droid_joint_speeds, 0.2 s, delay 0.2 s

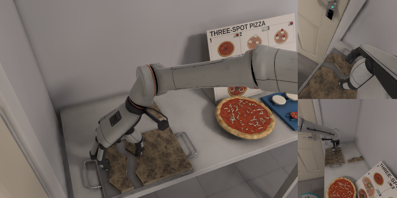R joints 10 25 94 21 55 -89, 678 -8 41, -7 -6 -100, 73 68 -10, 83, tips 21 15 177, 34 119 178, 9 119 178, -14 57 94, -31 56 85. Torso joints 442. Base. Camera 403 384 726, 31 -67 -68, -91 -41 -1

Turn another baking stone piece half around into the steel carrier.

[0.06, -0.04, 0.07, 0.02, 0.01, -0.08, 0.42, 0.000, 0.000, 0.000, 0.000, 0.000, 0.000, 0.000, 0.000, 0.000, 0.000, 0.000, 0.000, 0.000, 0.000, 0.000, 0.000, 0.000, 0.000, 0.00]
